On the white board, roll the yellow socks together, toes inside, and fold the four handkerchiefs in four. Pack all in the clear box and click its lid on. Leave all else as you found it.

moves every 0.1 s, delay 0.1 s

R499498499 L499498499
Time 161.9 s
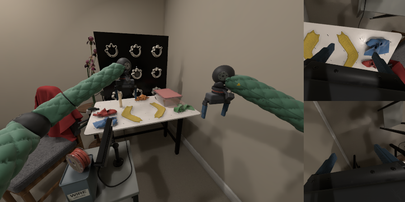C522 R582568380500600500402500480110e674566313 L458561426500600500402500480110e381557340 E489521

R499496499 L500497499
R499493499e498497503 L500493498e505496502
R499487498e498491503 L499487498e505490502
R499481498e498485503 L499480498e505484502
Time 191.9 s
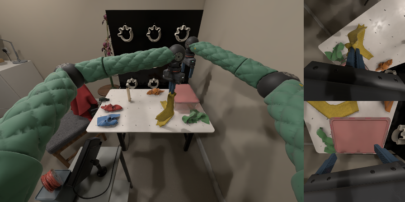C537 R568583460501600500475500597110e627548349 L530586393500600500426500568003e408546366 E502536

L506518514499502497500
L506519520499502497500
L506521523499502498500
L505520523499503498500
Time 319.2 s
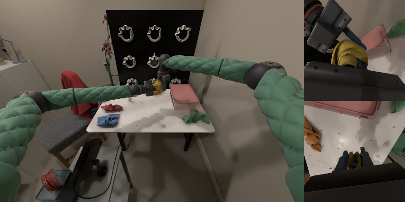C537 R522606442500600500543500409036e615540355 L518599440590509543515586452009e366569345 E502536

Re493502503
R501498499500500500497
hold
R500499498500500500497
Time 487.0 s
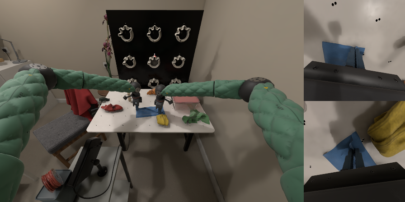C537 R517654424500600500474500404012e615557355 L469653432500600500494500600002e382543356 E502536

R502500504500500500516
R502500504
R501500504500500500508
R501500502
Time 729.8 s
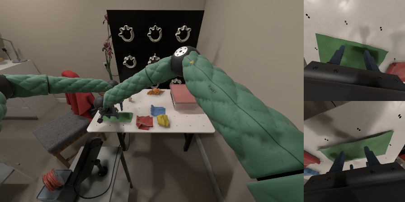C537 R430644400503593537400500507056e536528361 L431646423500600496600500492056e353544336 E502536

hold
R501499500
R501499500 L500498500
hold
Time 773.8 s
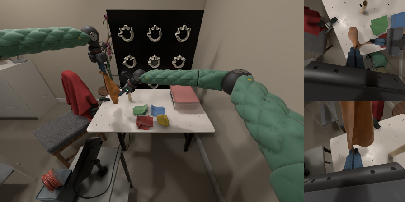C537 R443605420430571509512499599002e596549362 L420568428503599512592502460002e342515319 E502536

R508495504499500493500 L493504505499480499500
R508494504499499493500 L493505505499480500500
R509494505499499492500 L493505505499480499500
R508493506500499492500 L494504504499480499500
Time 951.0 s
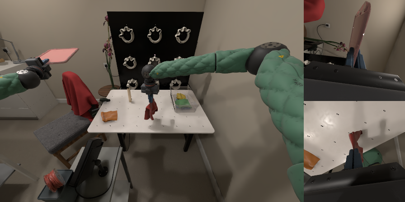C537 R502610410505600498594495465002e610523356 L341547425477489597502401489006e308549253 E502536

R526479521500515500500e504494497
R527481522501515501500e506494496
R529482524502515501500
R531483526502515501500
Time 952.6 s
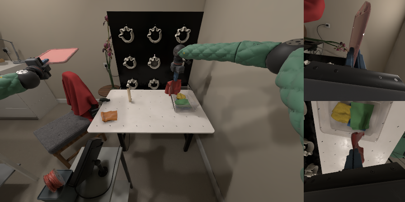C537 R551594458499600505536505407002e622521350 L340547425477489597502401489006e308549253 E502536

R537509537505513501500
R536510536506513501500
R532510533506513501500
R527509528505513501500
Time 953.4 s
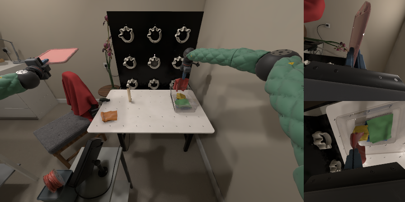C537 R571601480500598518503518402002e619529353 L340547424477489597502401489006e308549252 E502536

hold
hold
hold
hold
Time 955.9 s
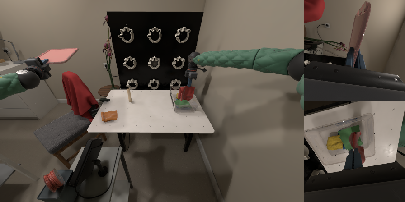C537 R575606445501600495502495400002e640525340 L340546425477489597502401489006e307549253 E502536

R501527483493500500500
R501527495493500499500
R501522503494500499500
R500516507495500500500
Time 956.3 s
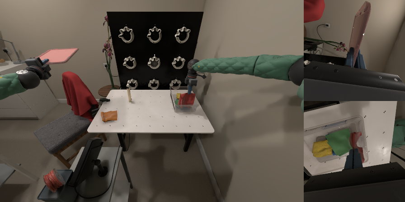C537 R575617440502599485502485401002e638530342 L340546425477489597502401489006e307549253 E502536

R500512510496500500500
R501510513497500500500
R501514519496500499500
R501519526496500499500
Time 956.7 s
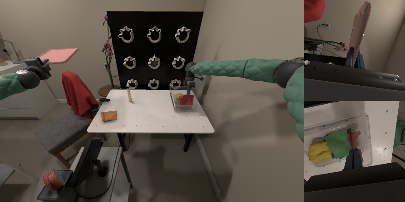C537 R575622444502598480502480402002e631536348 L340546425477489597502401489006e307549252 E502536

R500523530495500499500
R500524531496500500500
R500521525497500500500
R501518520
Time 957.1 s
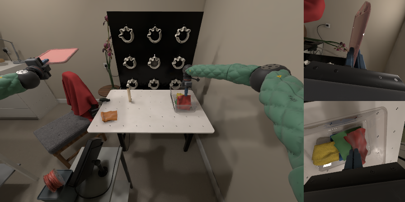C537 R575633458502596472502472404002e615546356 L340547425477489597502401489006e308549252 E502536

R501514516500500499500
R501513514
R501512514
R501512514500500500500
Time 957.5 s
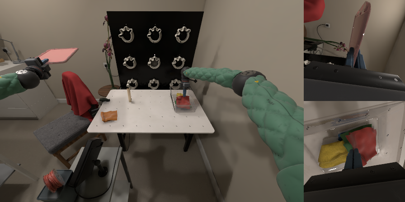C537 R575639464503596472501472404002e604554360 L340546424477489597502401489006e308549252 E502536

R500509512
R501507508
hold
hold
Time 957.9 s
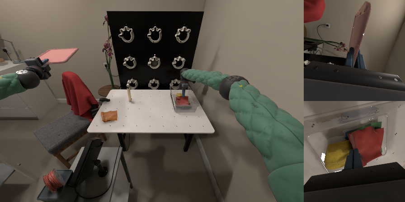C537 R575643469503596471501471404002e596559362 L341547424477489597502401489006e308549252 E502536

hold
hold
hold
hold
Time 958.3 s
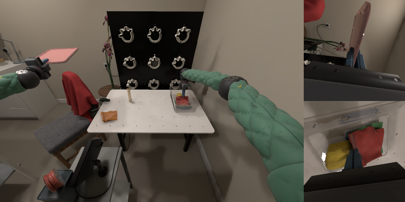C537 R575643469503596472501472404002e596559362 L341546424477489597502401489006e308549252 E502536

R500499498
hold
R500499497
hold
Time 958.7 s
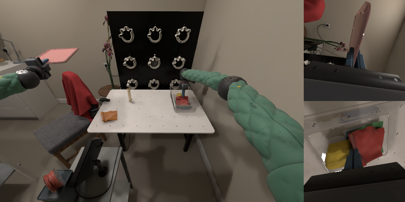C537 R575643469503596471501471404002e595559362 L341547424477489597502401489006e308549252 E502536

hold
hold
hold
R501498498500500500514
R501497498501500500522
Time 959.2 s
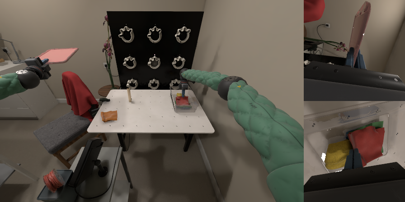C537 R575643469503596471501471404002e595559362 L341546424477489597502401489006e308549252 E502536

R501496499
R502494500502500500500
R500489505504500501500
R500482510506500501500
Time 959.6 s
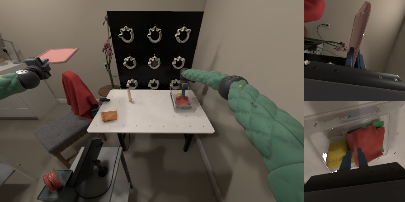C537 R575641470503597474501474403024e597557362 L341546424477489597502401489006e308549252 E502536

R496475509507500501500
R493471504507500500500
R492468501506500500500
R491471501505500501500e493487501
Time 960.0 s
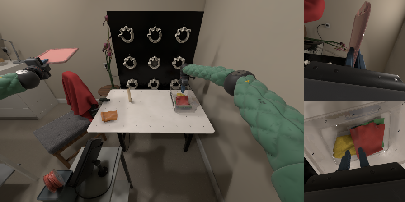C537 R572631474502599483501483401024e601549361 L341546424477489597502401489006e308549252 E502536

R493481500504500501500
hold
R501500498500500500500
R501499499
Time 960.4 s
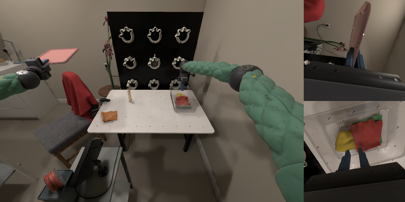C537 R570627474502599487502487401024e603545361 L341547425477489597502401489006e308549252 E502536

hold
R499497497500499500503
R492491495501495500500
R484485493502490500504
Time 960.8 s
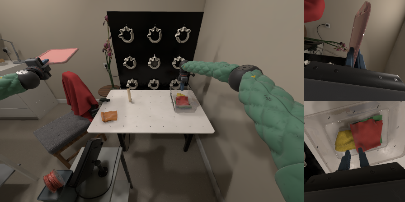C537 R568625473502599487506487401028e603544360 L341547424477489597502401489006e308549252 E502536

R475482488503487501500
R469483482503486501500
R464485477503487500500
R461486474502487500504
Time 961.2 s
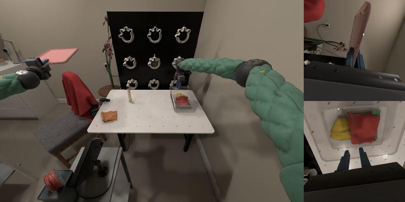C537 R556619468504600492523491403028e607537359 L341547424477489597502401489006e308549252 E502536

R459489472502487501500
R458490471502487501500
R457493471502487501500
R459495474502487501500e486495504
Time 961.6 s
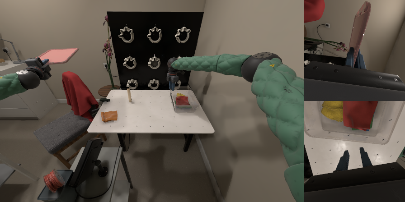C537 R539616457505600496540494409032e609531357 L341547425477489597502401489006e308549252 E502536

R458497475502485501500
R459498477501484501503
R457499476501483502500
R459499476501484502500
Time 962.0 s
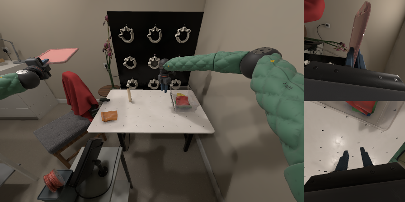C537 R520615446504600499562497421035e605528358 L341547425477489597502401489006e308549252 E502536

R456500474500484502500
R455500473500484502500
R455500474501484502500
R455500474501484502500
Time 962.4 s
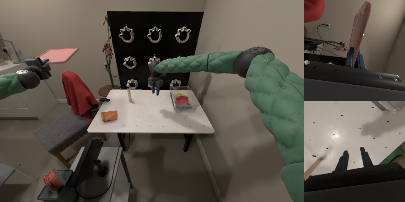C537 R504616437502600500576499435035e600528360 L341547425477489597502401489006e308549253 E502536

R454500474500483502500e471505508
R455501476500484502500
R453501476501484502500
R454501477501484502500
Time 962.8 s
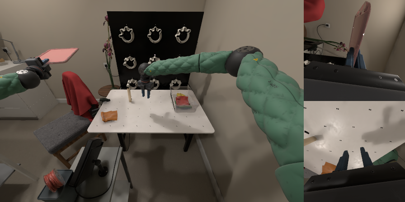C537 R484617427499600501589501455035e590528362 L341547425477489597502401489006e308549253 E502536

R455501479501484503500
R455502480500484503500
R456502482501483502500
R457502484501483502500
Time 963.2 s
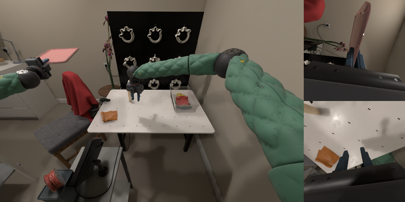C537 R466618419496600501597504477035e579531364 L341547425477489597502401489006e308549253 E502536

R458502486501484502500
R458502488501484502500
R458504491501486501500
R457506493500489500500e450515502
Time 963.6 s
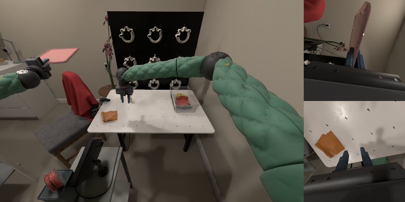C537 R448620415494600501600506499035e566535366 L341547425477489597502401489006e308549253 E502536

R455509493500490499500e445515500
R452512493500490499500
R451516494500490500500
R452517496501490500500
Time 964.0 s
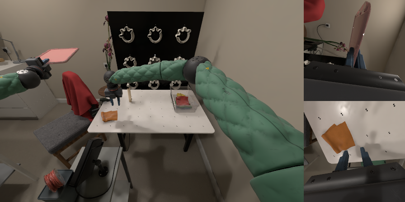C537 R429625413495600499599505513035e547540365 L341547425477489597502401489006e309549253 E502536

R455517496501490500500
R458516496501490499500
R464514497501490499500
R470512497501490500500
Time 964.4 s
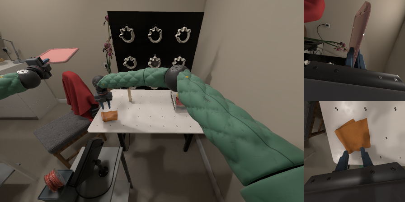C537 R412633411497600499596503527035e528548362 L342547425477489597502401489006e309549253 E502536

R479508498500490500500
R487505498500490500500
R495501499
R499499499501498500500
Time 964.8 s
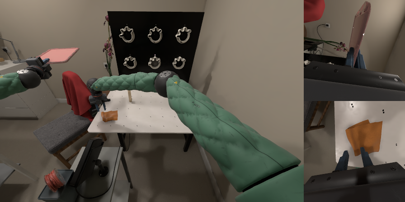C537 R405636411497600499592503539035e520552359 L342547425477489597502401489006e309549253 E502536

hold
hold
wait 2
R502498499
hold
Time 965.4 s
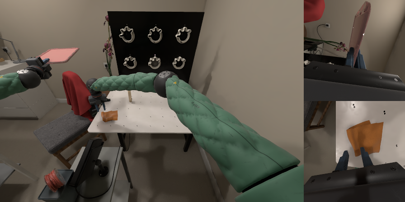C537 R405636411497600499592503539035e520552359 L342547425477489597502401489006e309549253 E502536

hold
hold
R502506498501499499503
R503516498501499497500
R503525498501499496500
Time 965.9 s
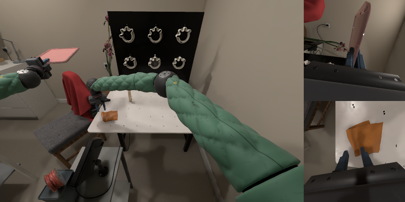C537 R405639411499600500592501540038e519553359 L342547425477489597502401489006e309549253 E502536

R503528499501499497500
R503527499
R502524499
R501518499501500500500
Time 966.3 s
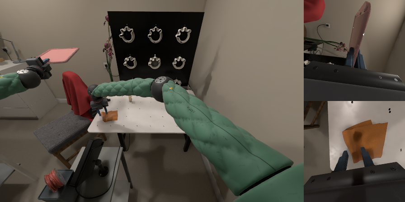C537 R406649411502600500591498541038e516559358 L342547425477489597502401489006e309549253 E502536

R501513499
R502506499
hold
hold
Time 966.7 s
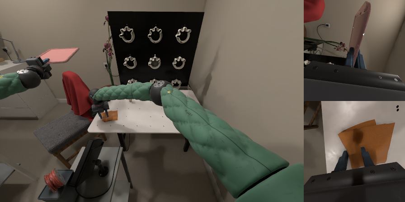C537 R406654411502600501591498541038e515562357 L342547425477489597502401489006e309549253 E502536

R501498498500500500490
R501499499500500500490
R501499499500500500490
hold
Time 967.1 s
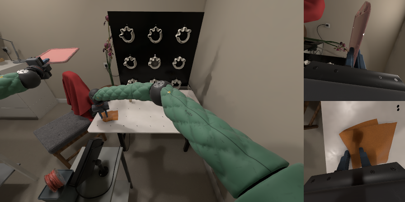C537 R406655411502600501591498541028e515562357 L342547425477489597502401489006e309549253 E502536

R502498499500500500496
hold
R503498499500500500493
R503498499
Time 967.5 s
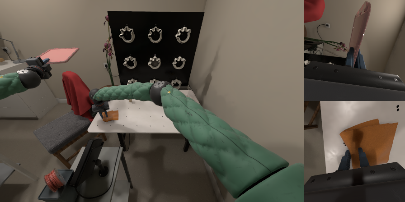C537 R407655411502600501591498541017e515562357 L342547425477489597502401489006e309549253 E502536

R503498500501500500494
R503498500
R504498500500500500496
hold
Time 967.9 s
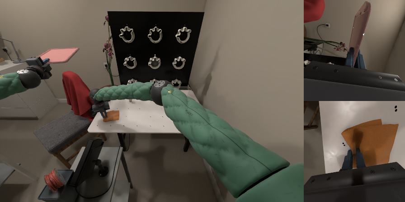C537 R407654412502600501591497541006e516561358 L342547425477489597502401489006e309549253 E502536

R503500500
R502500499500500500503
R502500499500500500495
R502500499
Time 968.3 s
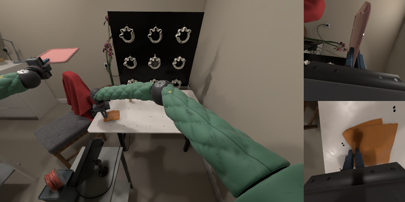C537 R408655412502600501591498541007e516562358 L342547425477489597502401489006e309549253 E502536

R502498499
hold
hold
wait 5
R504492500
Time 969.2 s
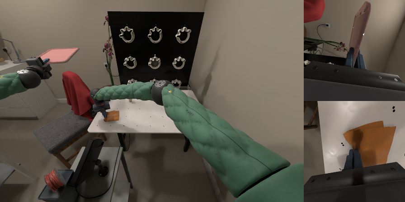C537 R408654412502600501591498541002e516561358 L342547425477489597502401489006e309549253 E502536

R506483501
R509472502
R510466502
R512463504500501501500
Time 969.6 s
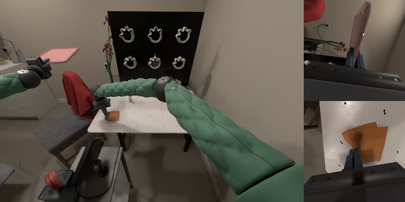C537 R411645413502600501591497541002e521555359 L342547425477489597502401489006e309549253 E502536

R515463506499502502500
R518464506499502503500
R521466507499503502500
R525467506499506502500
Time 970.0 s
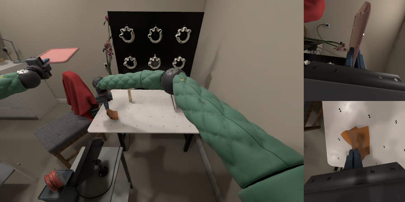C537 R417631416499600500593501538002e531547362 L342547425477489597502401489006e309549253 E502536

R528470505499509501500
R534471504500511501500
R538472503500512500500
R541474502499512500500e528485503
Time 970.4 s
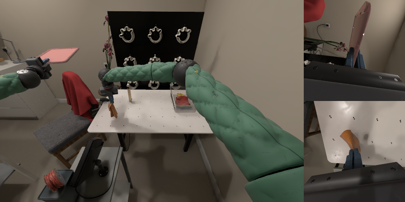C537 R430620418498600500597502524002e545539365 L342547425477489597502401489006e309549253 E502536

R542476502499512500500
R543478503499511501500
R544481504499512501500
R545482504499513500500
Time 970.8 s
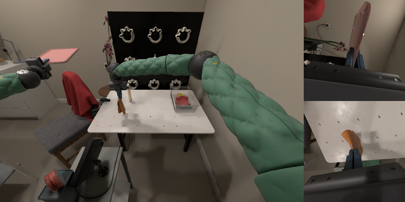C537 R447611420497600500600503508002e562531365 L341547425477489597502401489006e309549253 E502536

R545483504500515499500
R546483505500516499500
R547483505500516499500
R549484505500516499500
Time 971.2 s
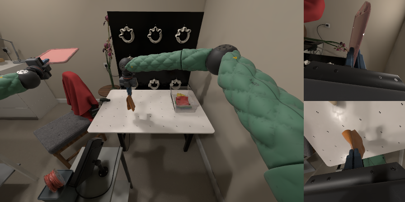C537 R465605422498600500599502486002e578526364 L341547425477489597502401489006e308549253 E502536

R548484505500516499500
R549485506499516499500e528492493
R550486506499516499500
R551487507500516499500
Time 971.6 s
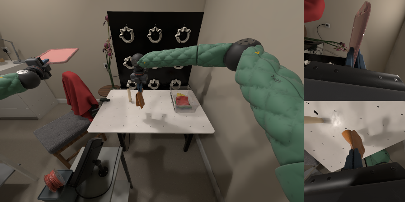C537 R484600425499600500593501464002e593520360 L341547425477489597502401489006e308549253 E502536

R550488507500516499500
R549490508500515500500
R547491509500515500500
R547494510500516499500
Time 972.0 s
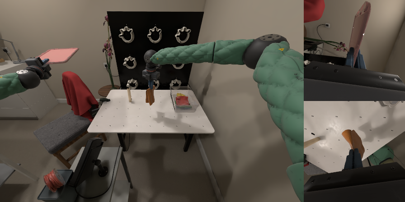C537 R504596429499600501583501445002e607518355 L341546425477489597502401489006e308549253 E502536

R546496511500516499500e516500494
R545497513500516500500e515500494
R547497516501517500500e516503494
R549498519501517500500e515506495
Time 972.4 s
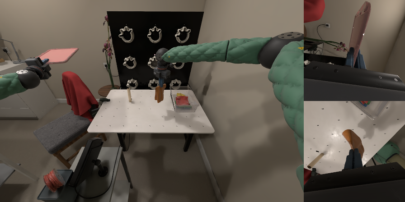C537 R525595436500600501566501425002e617516351 L341546425477489597502401489006e308549253 E502536

R552499522502516500500
R553499526502516501500
R553500527502516501500
R553500528502517500500
